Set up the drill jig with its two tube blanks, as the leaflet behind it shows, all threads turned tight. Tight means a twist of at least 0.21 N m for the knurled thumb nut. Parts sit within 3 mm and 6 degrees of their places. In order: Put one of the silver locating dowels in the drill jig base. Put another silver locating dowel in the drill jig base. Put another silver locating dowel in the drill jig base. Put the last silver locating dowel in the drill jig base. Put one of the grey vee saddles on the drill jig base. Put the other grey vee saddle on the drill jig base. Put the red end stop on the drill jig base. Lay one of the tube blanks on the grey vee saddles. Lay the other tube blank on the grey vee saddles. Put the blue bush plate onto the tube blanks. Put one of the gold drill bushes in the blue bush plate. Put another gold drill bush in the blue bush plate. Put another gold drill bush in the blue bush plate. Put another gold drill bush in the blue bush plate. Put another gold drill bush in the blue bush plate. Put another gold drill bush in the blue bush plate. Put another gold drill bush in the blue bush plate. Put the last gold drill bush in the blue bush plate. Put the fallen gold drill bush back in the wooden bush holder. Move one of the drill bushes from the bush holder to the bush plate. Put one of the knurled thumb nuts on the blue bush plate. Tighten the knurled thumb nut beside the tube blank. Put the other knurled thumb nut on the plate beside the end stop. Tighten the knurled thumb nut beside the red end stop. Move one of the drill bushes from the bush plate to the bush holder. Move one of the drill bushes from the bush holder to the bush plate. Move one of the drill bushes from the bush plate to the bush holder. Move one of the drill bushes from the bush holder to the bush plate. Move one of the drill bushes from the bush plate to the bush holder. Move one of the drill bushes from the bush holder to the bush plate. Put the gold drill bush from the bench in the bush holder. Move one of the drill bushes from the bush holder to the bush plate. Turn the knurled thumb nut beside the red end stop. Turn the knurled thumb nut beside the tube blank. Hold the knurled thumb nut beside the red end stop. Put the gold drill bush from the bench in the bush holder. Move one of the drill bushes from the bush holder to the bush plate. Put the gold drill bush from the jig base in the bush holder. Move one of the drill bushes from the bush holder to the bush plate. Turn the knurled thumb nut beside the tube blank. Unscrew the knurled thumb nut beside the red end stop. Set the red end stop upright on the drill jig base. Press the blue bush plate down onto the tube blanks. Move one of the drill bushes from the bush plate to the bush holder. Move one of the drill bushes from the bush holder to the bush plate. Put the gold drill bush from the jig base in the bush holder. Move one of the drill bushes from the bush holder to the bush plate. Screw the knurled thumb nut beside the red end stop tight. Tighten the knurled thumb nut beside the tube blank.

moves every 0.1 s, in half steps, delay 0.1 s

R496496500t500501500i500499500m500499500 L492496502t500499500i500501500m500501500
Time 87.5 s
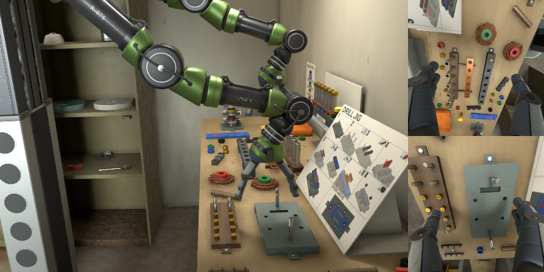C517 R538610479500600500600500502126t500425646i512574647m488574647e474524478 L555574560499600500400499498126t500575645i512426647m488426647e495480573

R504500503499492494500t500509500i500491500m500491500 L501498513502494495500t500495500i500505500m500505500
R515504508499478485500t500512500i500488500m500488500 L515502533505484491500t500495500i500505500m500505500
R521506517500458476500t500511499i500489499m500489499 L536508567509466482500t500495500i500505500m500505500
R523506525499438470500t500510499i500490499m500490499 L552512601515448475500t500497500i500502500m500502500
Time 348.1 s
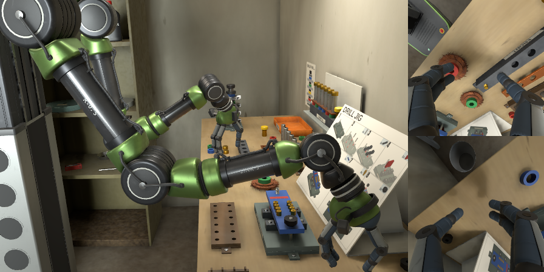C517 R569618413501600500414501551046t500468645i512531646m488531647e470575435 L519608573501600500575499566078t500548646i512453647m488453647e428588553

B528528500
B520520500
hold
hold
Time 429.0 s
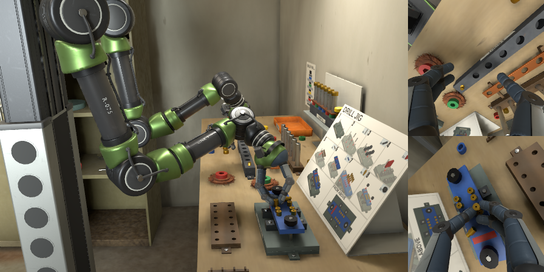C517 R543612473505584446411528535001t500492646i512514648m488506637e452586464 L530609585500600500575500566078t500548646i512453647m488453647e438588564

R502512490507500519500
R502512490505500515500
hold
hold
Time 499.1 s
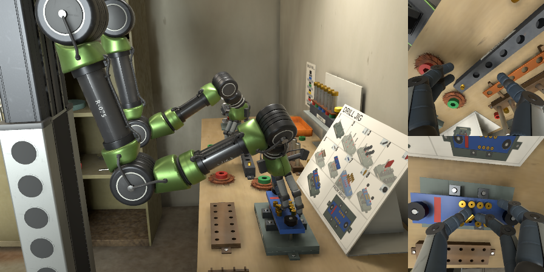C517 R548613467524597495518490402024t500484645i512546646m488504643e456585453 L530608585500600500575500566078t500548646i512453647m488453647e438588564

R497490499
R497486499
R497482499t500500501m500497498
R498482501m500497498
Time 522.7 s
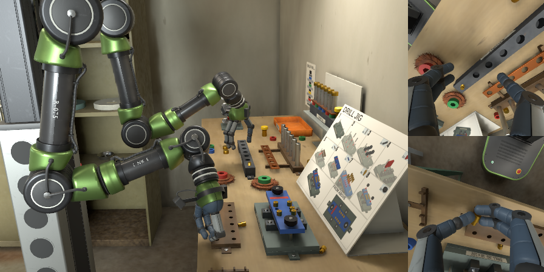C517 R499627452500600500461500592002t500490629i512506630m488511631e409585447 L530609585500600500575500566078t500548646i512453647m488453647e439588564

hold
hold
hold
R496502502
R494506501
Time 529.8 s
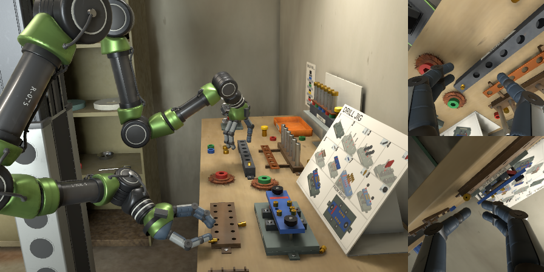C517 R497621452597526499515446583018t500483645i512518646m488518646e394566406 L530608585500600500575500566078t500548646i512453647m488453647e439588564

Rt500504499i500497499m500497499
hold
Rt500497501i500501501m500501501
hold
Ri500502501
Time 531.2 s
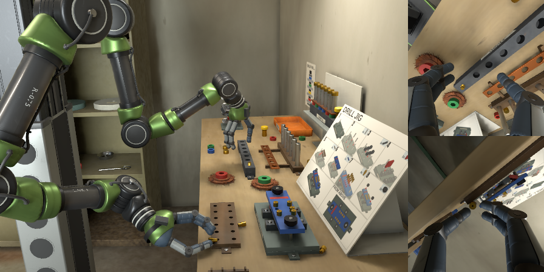C517 R497626452597525500514446583018t500482645i512517646m488517647e395567407 L530608585500600500575500566078t500548646i512453647m488453647e439588564

R498504501
hold
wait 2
Rt500504500i500496500m500495500
hold
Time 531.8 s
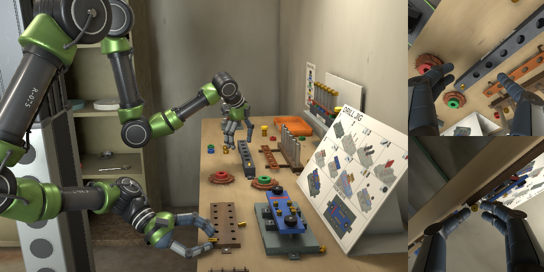C517 R497627452597525500514446583018t500482645i512517646m488517647e395567407 L530608585500600500575500566078t500548646i512453647m488453647e439588564

Rt500504500i500495500m500495500
Rt500504500i500495500m500495500
Rt500504500i500495500m500495500
Rt500504500i500498500m500495500
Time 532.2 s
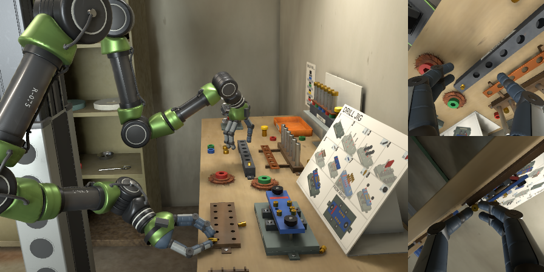C517 R497627452597525500514446583008t500487645i512512647m488511647e395567407 L530608585500600500575500566078t500548646i512453647m488453647e439588564

Rt500499500i500500499m500494500
Rt500501499i500497499m500499499
Rt500505498i500494498m500498498
Rt500508497i500492498m500497498
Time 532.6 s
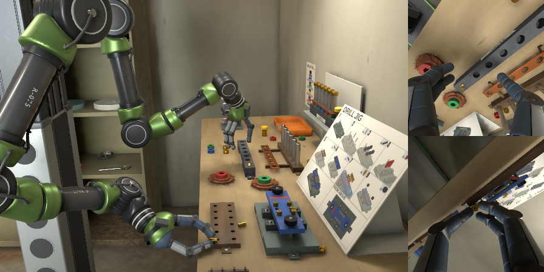C517 R497627452597525500514446583005t500487645i512512647m488506646e395567407 L530608585500600500575500566078t500548646i512453647m488453647e439588564

hold
Ri500492497
hold
Ri500491496
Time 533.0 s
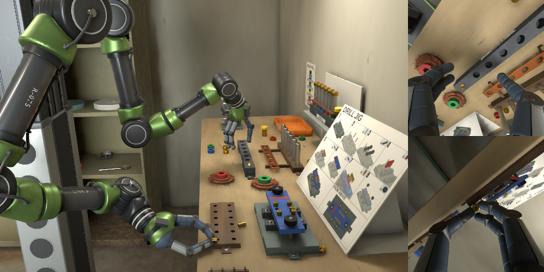C517 R497627452597525500514446583001t500490644i512512647m488503645e395567407 L530608585500600500575500566078t500548646i512453647m488453647e439588564

hold
hold
R498488501
R498478501
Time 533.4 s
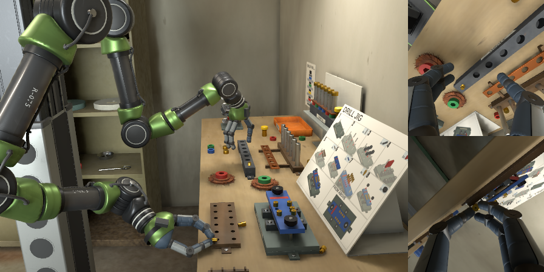C517 R497627452597525500514446583001t500490644i512512647m488503645e395567407 L530608585500600500575500566078t500548646i512453647m488453647e439588564

R498478501
R498484501
hold
hold
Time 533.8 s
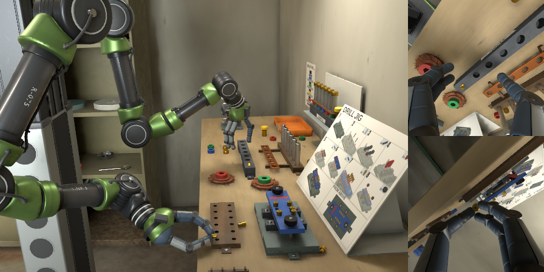C517 R497624452597525500514446583001t500490644i512512647m488503645e395566406 L530608585500600500575500566078t500548646i512453647m488453647e439588564

hold
hold
Rt500504499m500503500
hold
hold
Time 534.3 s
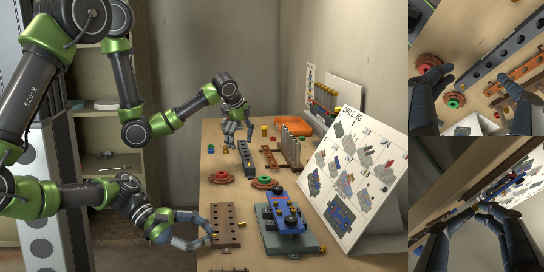C517 R497624452597525500514447583002t500489645i512512647m488504645e395566406 L530608585500600500575500566078t500548646i512453647m488453647e439588564

Rt500505498m500503500
Ri500492497
Rm500503500
Rm500503500
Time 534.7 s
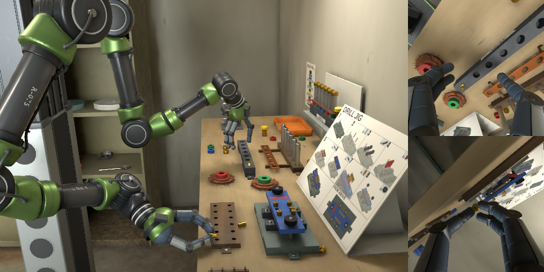C517 R497624452597525500514446583003t500489645i512511647m488507645e395566406 L530608585500600500575500566078t500548646i512453647m488453647e439588564

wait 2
Rm500504501
hold
Rm500504501
Rm500504500
Rm500504500
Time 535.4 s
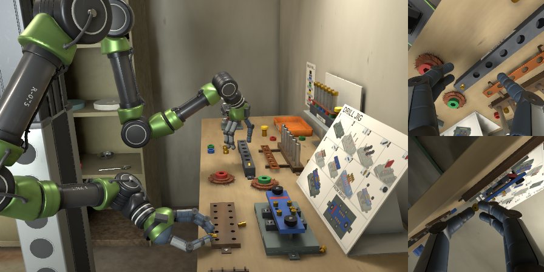C517 R497624452597525500514446583006t500489645i512511647m488513645e395566406 L530608585500600500575500566078t500548646i512453647m488453647e439588564

Rm500504500
Rm500504501
hold
hold
Rm500504500
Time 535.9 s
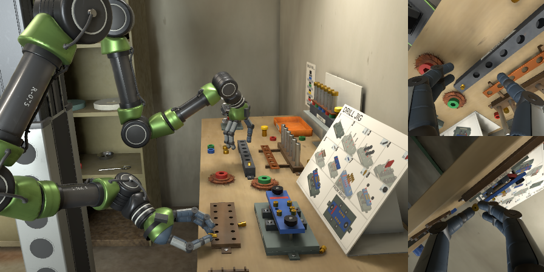C517 R497624452597525500514446583009t500489645i512511647m488519646e395566406 L530608585500600500575500566078t500548646i512453647m488453647e439588564

hold
Rm500504500
Rm500504500
Rm500505500
Rm500505500
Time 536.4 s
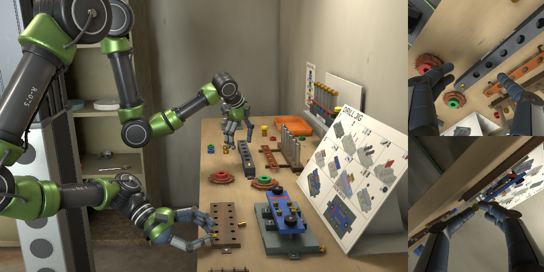C517 R497624452597525500514446583011t500489645i512511647m488523646e395566406 L530608585500600500575500566078t500548646i512453647m488453647e439588564

hold
hold
hold
R499474503
R503446507
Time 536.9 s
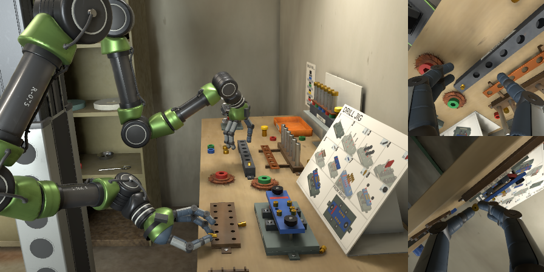C517 R497624452597525500514446583013t500489645i512511647m488528646e395566406 L530608585500600500575500566078t500548646i512453647m488453647e439588564

R518420520500494504500
R537412531501486511500
R543428531500474520500
R542450524499464527500
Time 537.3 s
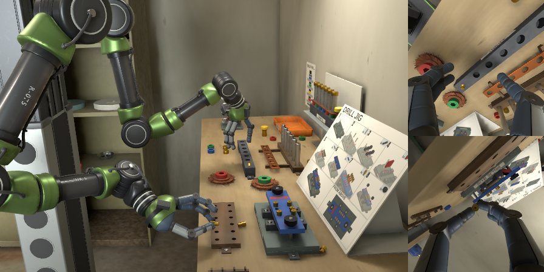C517 R499615454596527502513447584014t500489645i512511647m488528646e392565408 L530608585500600500575500566078t500548646i512453647m488453647e439588564

R535466514499456531500
R536474510496452533500
R537476509494448534500
R541478507492446535500
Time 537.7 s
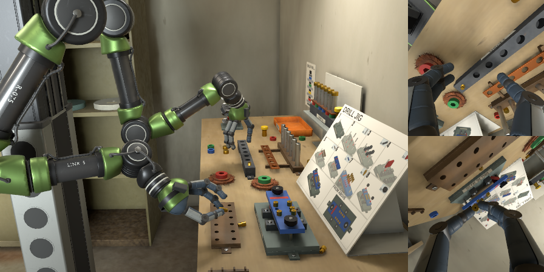C517 R505609458588543521505448585014t500489645i512511647m488528646e377566432 L530608585500600500575500566078t500548646i512453647m488453647e439588564

R548482508488438541500
R553484510482430546500
R559484512477424549500
R560484514472420549500
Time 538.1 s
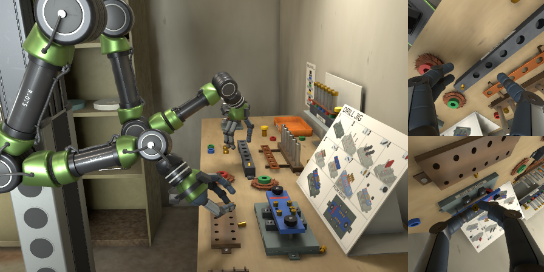C517 R511607460572558539493451587014t500489645i512511647m488528646e387576454 L530608585500600500575500566078t500548646i512453647m488453647e439588564

R560486514468420548500
R559488517464422546500
R559490517458422542500
R559490517455424537500
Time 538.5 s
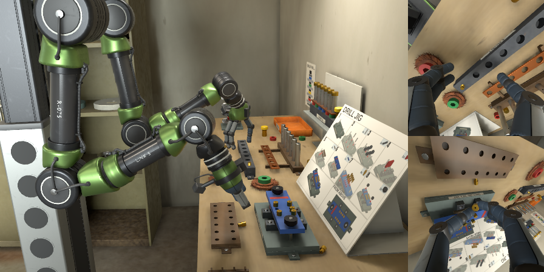C517 R521605462530581551465460585014t500489645i512511647m488528646e419587454 L530608585500600500575500566078t500548646i512453647m488453647e439588564

R559492517452424534500
R560494518449424528500
R560498518447424523500
R558500519447424518500
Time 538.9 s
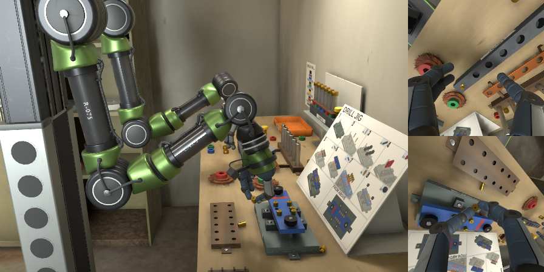C517 R529605464495594534439470574014t500489645i512511647m488528646e445587454 L530608585500600500575500566078t500548646i512453647m488453647e438588564

R555502518446426512500
R551504518446428508500
R544508514451436503500
R535512512458444500500
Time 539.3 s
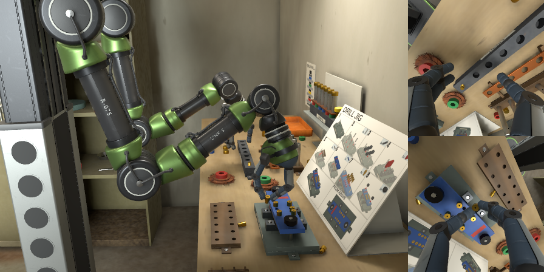C517 R537605466480598505419480555014t500489645i512511647m488528646e458585458 L530609585500600500575500566078t500548646i512453647m488453647e438588564

R523518507469458499500
R513520505479472499500
R505516502
R500510500
